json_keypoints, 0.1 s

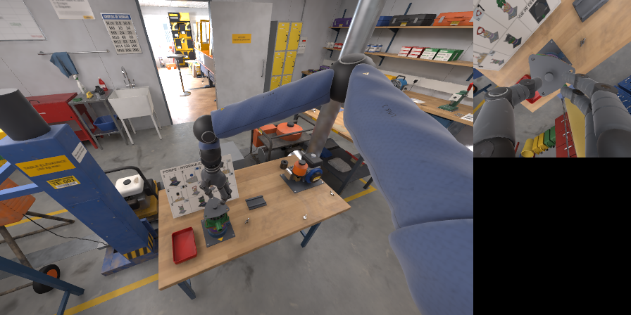R 590 102 276, -1 0 -100, -39 -92 0, 34, tips 0 -29 176, 15 27 178, -15 27 178. Base. Camera 143 0 882, 77 1 -63, 2 -100 0
{"arm": {"points": [590.8, 101.8, 396.4, 600.5, 127.1, 276.4, 579.2, 77.5, 276.3], "thumb": [0.0, -29.2, 176.2], "index": [15.2, 27.3, 177.7], "middle": [-15.2, 27.5, 177.9]}, "base": [0.0, 0.0, 0.000]}

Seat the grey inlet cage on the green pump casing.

{"arm": {"points": [587.9, 116.1, 385.3, 596.8, 140.6, 265.1, 576.8, 90.5, 265.5], "thumb": [0.0, -29.9, 176.2], "index": [15.2, 27.3, 177.6], "middle": [-15.2, 27.6, 177.9]}}
